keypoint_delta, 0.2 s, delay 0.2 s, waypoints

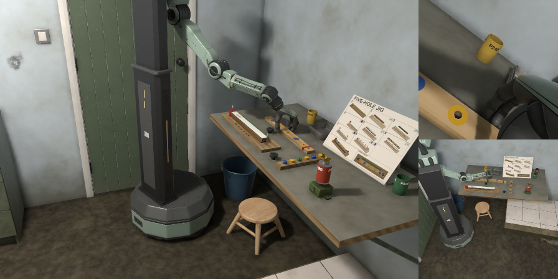R 443 833 1891, 2 100 1, 95 -3 32, 57, tips 20 18 148, 31 94 150, 9 94 150, -13 49 80. Base. Camera 854, 1 43 90, 100 -2 0

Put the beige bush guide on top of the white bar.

R500501500504500502496500498t500501500i500499500m500499500r500500500 B500500500
